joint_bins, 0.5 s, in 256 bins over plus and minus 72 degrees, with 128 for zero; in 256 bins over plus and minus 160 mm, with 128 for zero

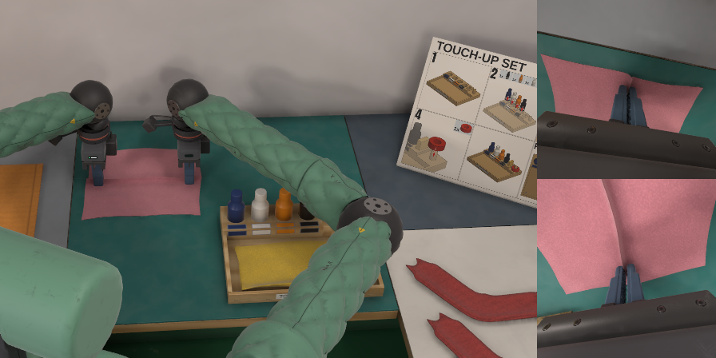R joints 77 37 -78 80 -101 92 134, 925 -235 833, 0 0 -100, 100 -4 0, 5. L joints 85 15 -90 70 -95 86 -37, 929 -37 833, 0 0 -100, 100 -4 0, 2. Torso joints 582. Base. Camera -585 -182 2127, 75 -11 -65, -11 -99 5

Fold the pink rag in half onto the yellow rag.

129 128 128 129 129 129 129 5 129 128 128 129 128 129 128 0 128 128 128 128
